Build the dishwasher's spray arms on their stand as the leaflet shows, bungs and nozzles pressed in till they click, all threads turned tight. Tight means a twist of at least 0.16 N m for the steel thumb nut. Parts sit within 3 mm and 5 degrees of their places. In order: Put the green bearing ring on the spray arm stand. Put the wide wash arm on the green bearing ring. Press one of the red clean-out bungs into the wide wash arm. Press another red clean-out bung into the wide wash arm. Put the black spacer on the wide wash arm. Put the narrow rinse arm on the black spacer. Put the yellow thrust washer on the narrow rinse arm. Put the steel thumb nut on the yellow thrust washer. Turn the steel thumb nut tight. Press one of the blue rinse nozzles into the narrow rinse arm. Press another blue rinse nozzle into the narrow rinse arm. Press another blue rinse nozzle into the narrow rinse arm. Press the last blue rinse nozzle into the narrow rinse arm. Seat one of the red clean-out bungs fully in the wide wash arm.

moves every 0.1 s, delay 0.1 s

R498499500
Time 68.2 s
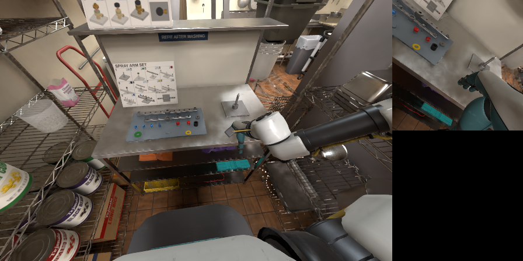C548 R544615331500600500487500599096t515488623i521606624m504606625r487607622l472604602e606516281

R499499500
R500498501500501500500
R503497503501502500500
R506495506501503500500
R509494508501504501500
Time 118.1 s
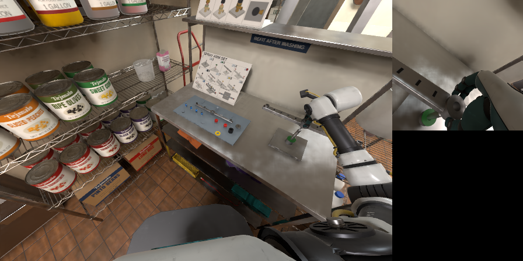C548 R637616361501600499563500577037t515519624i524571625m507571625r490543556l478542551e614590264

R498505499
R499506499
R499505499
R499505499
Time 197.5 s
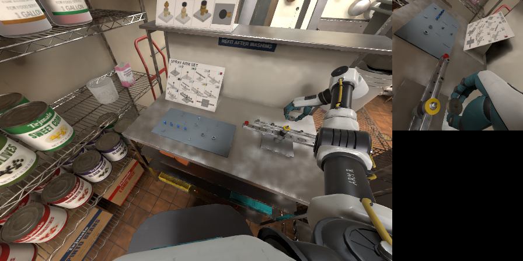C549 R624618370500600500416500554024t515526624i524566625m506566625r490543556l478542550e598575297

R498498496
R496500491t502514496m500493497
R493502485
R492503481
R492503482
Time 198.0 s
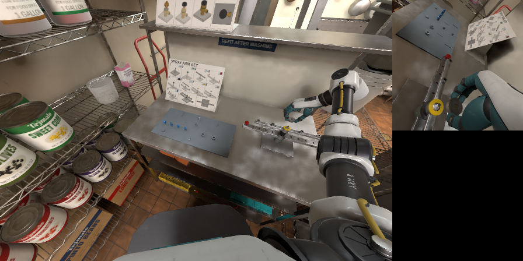C549 R624618367501600500416500554024t515526624i524566625m506566625r490543556l478542550e601580291

R494503489500500501500
R496504495
hold
hold
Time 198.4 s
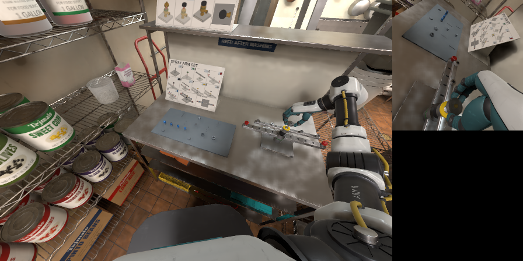C548 R622621363500600500416500554024t516526624i524566625m506566625r490543556l478542550e605584285

hold
hold
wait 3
R499498499
hold
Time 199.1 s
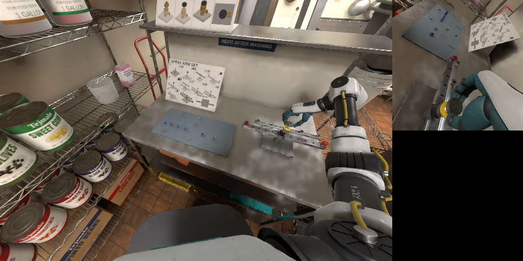C548 R622621363500600500416500554024t516526624i524566625m506566625r490543556l478542550e606584284

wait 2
R499498498
R499499499
R499500499
R498501498
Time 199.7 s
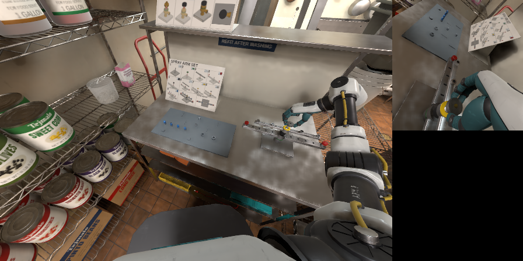C548 R622621363500600500416500554024t516526624i524566625m506566625r490543556l478542550e605584285

R498502498
R499502498
R499503498
R499502498
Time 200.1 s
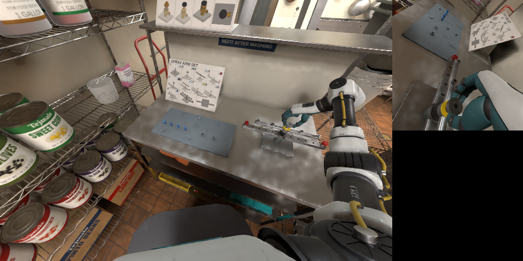C548 R622623364500600500416500554024t516526624i524566625m506566625r490543556l478542550e605585285

R499501498
hold
hold
R499498498500500499500
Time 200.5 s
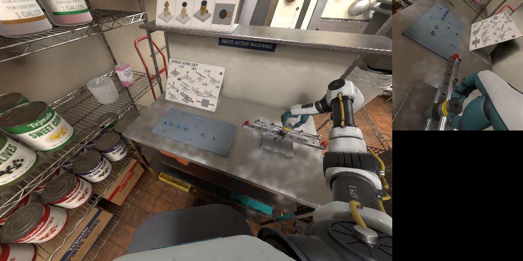C549 R622624364500600500416500554024t516527624i524566625m506566625r490543556l478542550e605585285

hold
hold
R500498498500516500500
R500498498500531500500
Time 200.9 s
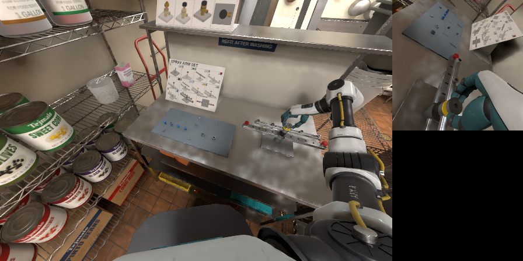C549 R622624364500600500417500555024t516527624i524566625m506566625r490543556l478542550e607586282

R500497497500539500500
R500497497500539500500
R499498498500540500500
R498497498501540500500
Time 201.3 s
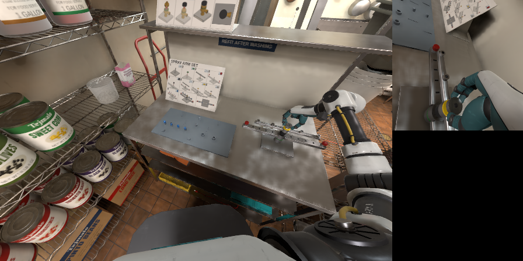C548 R622624363500600499451501587024t516527624i525567625m506566625r490543556l478542550e614587268

R498497498501540500500
R498498499501540500500
R498498499500545500500
R498498499500550499500
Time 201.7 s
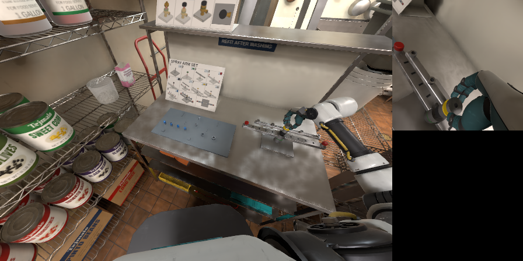C548 R622624363500600499505501600024t515527624i524566625m506566625r490543556l478542550e617587259

R498498499500553499500
R498497499500553499500
R499497499500553500500
R499497499499553500500
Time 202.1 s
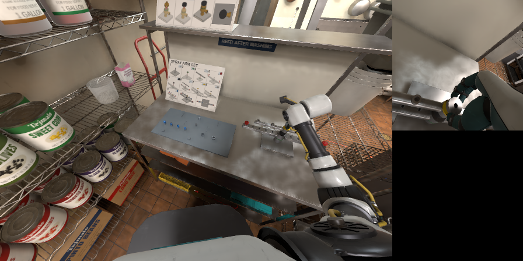C548 R622624363499600500570500572024t516527624i524566625m506566625r490543556l478542550e601605269

R498498499499552499500
R498498499499553499500
R498497499499553500500
R498497499499549500500
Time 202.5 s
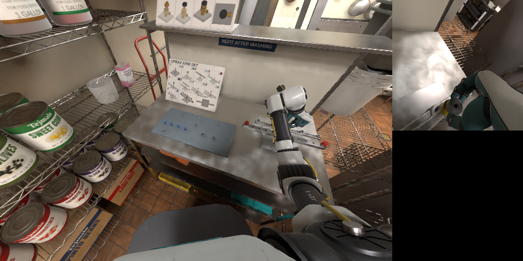C549 R622624363499600501600501495024t515526624i524566625m506565625r490543556l478542550e577604293

R498497499499531499500
hold
R499497499500502500500
hold
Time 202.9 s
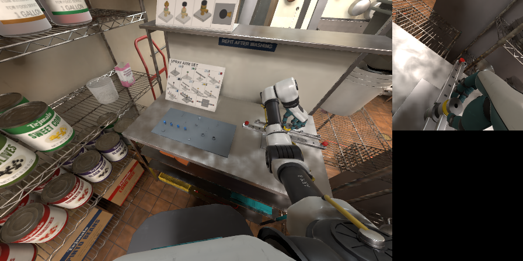C549 R622624363500600500591500459024t515527624i524566625m506566625r490543556l478542550e573599300

hold
hold
R499498499500498500500t501507499i499496499m500496499
R499499498500493500500t500499500i500499500m500499500
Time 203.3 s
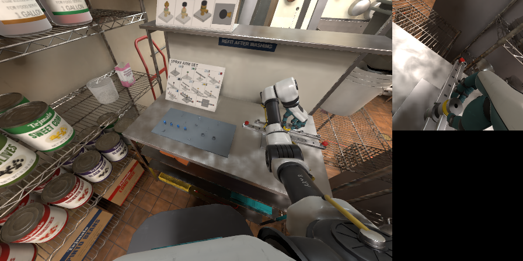C549 R622624363500600500591500459024t515527624i524566625m506566625r490543556l478542550e573598300

R500499498501476500500t500498500i500502500m500502500
R500499499500458500500t500496500i500504500m500504500
R500499499500447500500t500496500i500505500m500505500
R500498498500445500500
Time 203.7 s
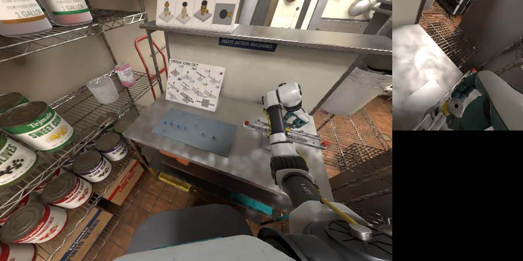C549 R622625363500600500600500499031t515523624i524569625m506569625r490543556l478542550e578605292

R499498498500443500500t500499500i500503500m500502500r500499502l500499501
R499498499500443500500m500501500r500498506l500498505
R498498499500443501500i499501500r500499504l500498504
R498498499500444501500r500499503l501499506
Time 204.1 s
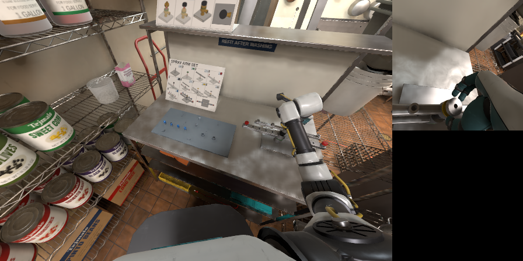C548 R622625364501600499562500578036t515521624i524573625m506572625r490541560l478540554e603603268

R498497499501449501500r500498504
R498497500501454502500l501500504
R499497500500457502500r500500502l500500502
R500498500500460501500r500500502
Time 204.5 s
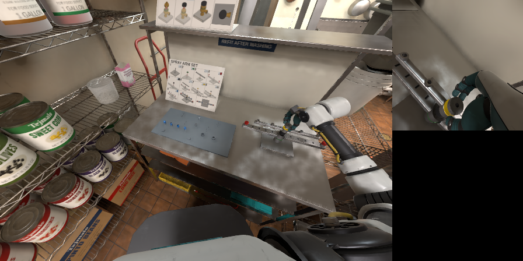C548 R621625363501600499505501600036t515521624i523573625m506572625r490539564l479539559e616590260

R501498501501461501500
R501498500500461501500r500500501
R500498500500459500500
R499498499500458500500
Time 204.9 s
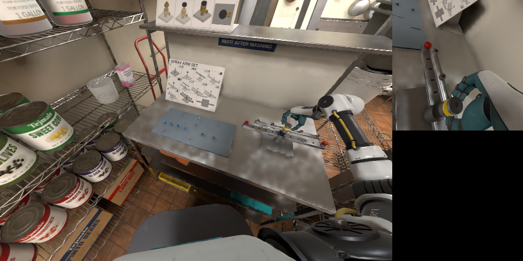C548 R622625363500600499451501587036t515521624i523573625m506572625r490539566l479539559e615586266

R497498499500463500500
R497498499500471500500
R498498499500476500500
R499498498500478500500
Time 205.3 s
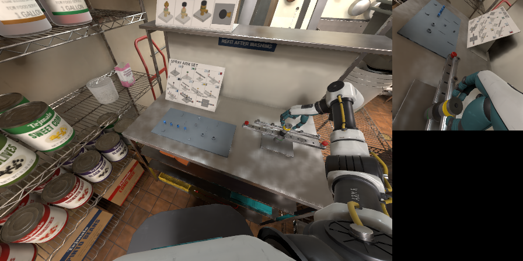C549 R622625364500600500414500551036t515521624i523573625m506572625r490540566l479539559e604585286

R499498498500479499500
R498498497500485499500
R497497497500492499500
hold
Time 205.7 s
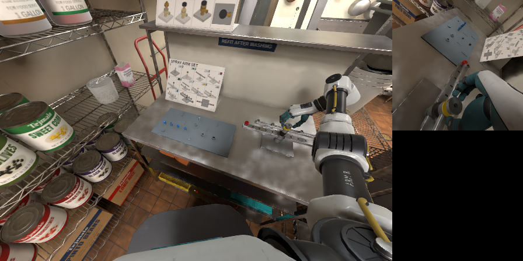C549 R622625364500600500405500532036t515521624i523573625m506572625r490540566l479539559e598578296

hold
R498498497
hold
hold
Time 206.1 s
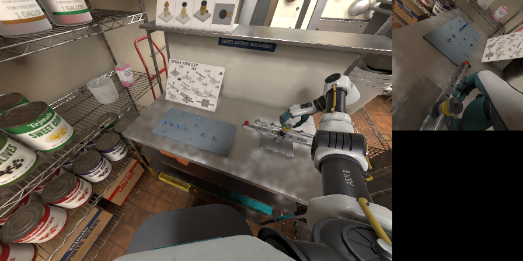C548 R622625364500600500405500531036t515521624i523573625m506572625r490540566l479539559e597577297

hold
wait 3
R498498497500502500500t500505500i500495500m500495500
R498498497500504500500
R498498497500505500500i500495500m500495500
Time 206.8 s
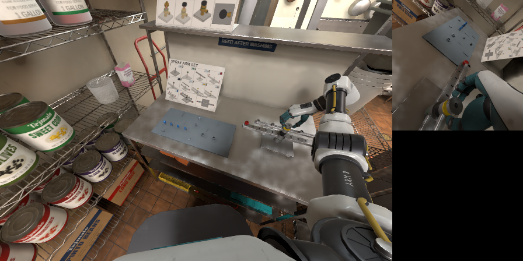C549 R622625364500600500405500533031t515524624i523570626m506569625r490540566l479539559e598578296

R497497497500505500500t500504500i500496500m500496500
R498497497500505500500t501508498i500496499m500496499
R499498497500507500500t503525492i499488496m500489495r500501498l500500498
R499498498501516500500t505537484i498482494m499483492r500500497
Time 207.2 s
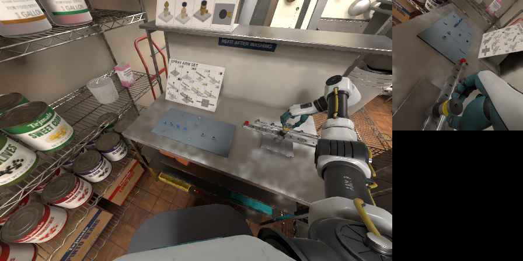C549 R622625363500600500408501540025t515526624i524567625m506566625r490540566l479539559e600581292

R499498498501526500500t504533487i497484495m499485493r500500497l501500497
R498497497501531500500t504532488i497483495m500485494r500500497
R498497498500534500500t504529489i497484495r500500497l501501498
R499497499500538500500t504525491i498486496m500487495r500500497l500500498
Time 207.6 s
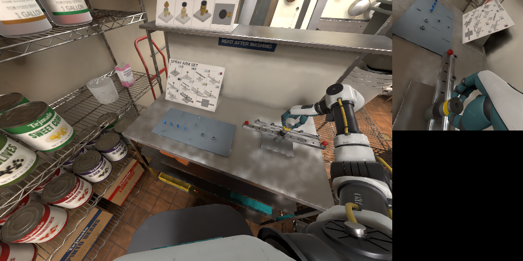C548 R622625363501600500428501569023t514528624i524566625m506566625r491540562l479540556e608587279

R499497499501540500500t504519494i498490497m499490496r500500497l500500498
R498497498501540500500t504514496i498492498m499493497l500500498
R498497499501540500500t503512497i499493498m500494498r499501498l500501498
R498498499501541500500t503510497i499494498l500501498
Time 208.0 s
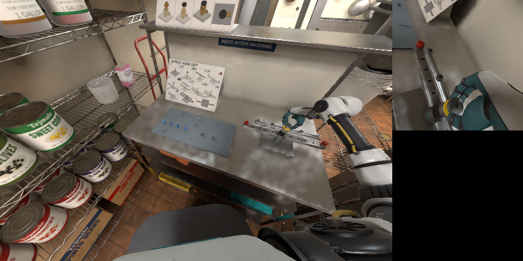C548 R621625363501600499476501597024t514528624i524567626m505567625r491540558l479540553e617586263

R498498499501542500500i499493498r500501499l500501498
R498497499500545500500t504514496i498491498m500491497r500501499
R499497500500549500500t505521494i498488497m500488496r500501499l500501499
R499497500500553500500t505525492i498485496m500486495r500501499
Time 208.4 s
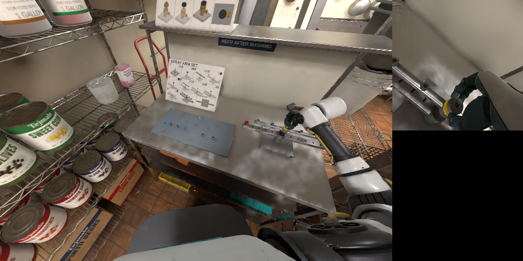C548 R621625363500600500536500593024t515528624i524567625m506567625r490541557l478541551e614592260

R499497499500555499500i498486496m500487495r500502499
R499498499499557499500t503523492i498488496m500489495
R499498499499556499500t502520494i498489497m500491496
R499497499499556500500t501517495i498491497m500492497
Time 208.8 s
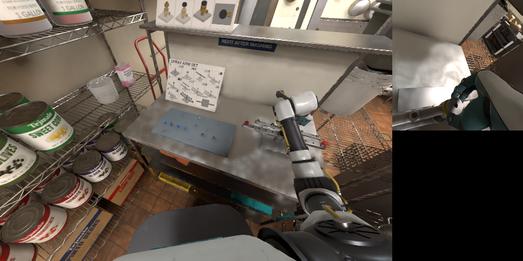C548 R622625363499600501594500533023t516527624i524566625m506565625r490543556l478542551e588609281

R499497499499555500500t501516496i499492498m500493498
R498497499498554500500t502515496i499493498m499494498
R498497499498540499500
R498497498499520499500t503514497i499494499m500495498
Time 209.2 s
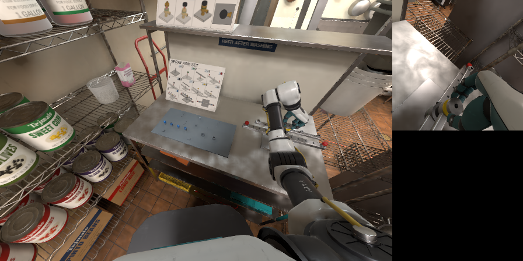C549 R622625363500600500593500464024t515527624i524566625m506565625r490543556l478542551e575600298

hold
Rt503515496m500494497
Rt502514497m500494498
Rt501509498i499496499m500496499
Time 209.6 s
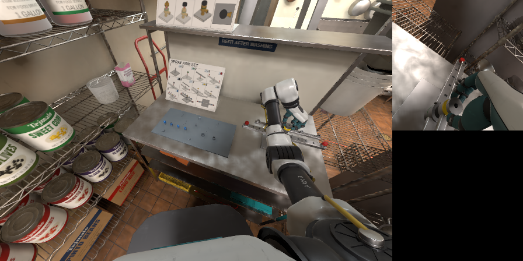C549 R622625363500600500591500459024t516527624i524566626m506565625r490543556l478542551e574599299

R499498499499498500500t500503500i500499500m500499500
R499498499500492500500t500499500i500501500m500501500
R499498499500474500500t500497500i500503500m500503500
R499499498500457500500t500495500i500506500m500505500
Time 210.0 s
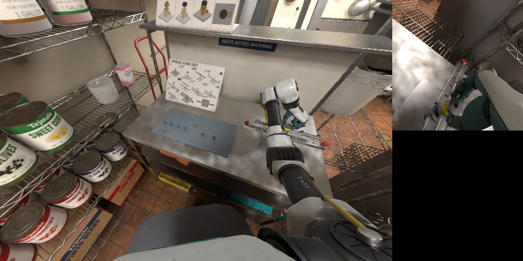C549 R622625363500600500597500474028t516524625i524568626m506567626r490543556l478542551e576602296

R499499498500447500500t499495500m500506500r500499502l500500503
R499498498500444500500t500497500m500504500r500498506l501498505
R499497499500443500500t500500499r500499504l501497505
R499497499500443500500t500501500r500497504l500498504
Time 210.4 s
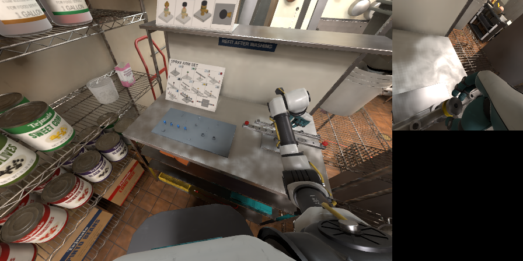C548 R622625363500600499592500540038t515520625i524573626m506573626r490541560l479540555e586609282

R498497500500443501500r500498504l500499504
R497498500500444501500i499499499l500500502
R497497499501449501500l501500502
R498497499501454502500r500501501
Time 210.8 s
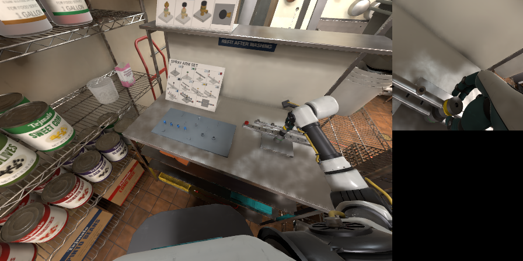C548 R621625363501600499535501594036t515521625i524572625m506573626r490539564l478539559e609598264

R499497500501457502500r500501501
R500498501500460501500r500501501
R501498501500461501500
R500498500500461501500
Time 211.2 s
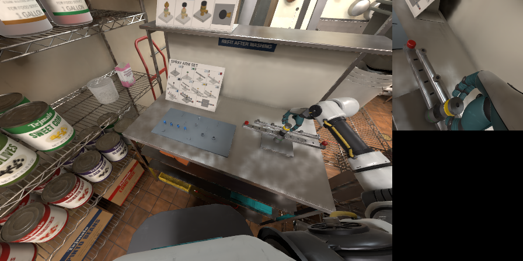C548 R621625363501600499476501597036t515521625i523572625m506573626r491540565l479539560e618586261

R500498500501460500500
R499498500500459500500
R498498499500464500500
R497498499500470500500
